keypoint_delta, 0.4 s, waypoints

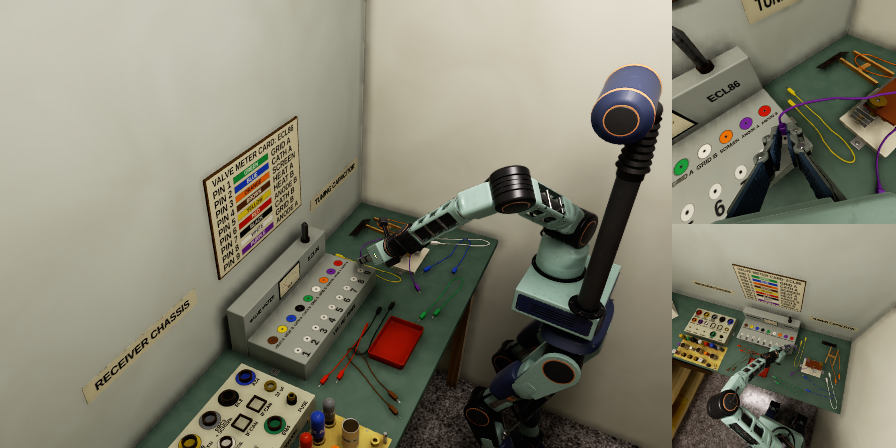R 85 1106 1418, -41 71 57, 79 -3 61, 11. Base. Camera 1226, 0 56 83, 100 0 0

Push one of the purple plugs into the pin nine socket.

R500506497507500505490501492
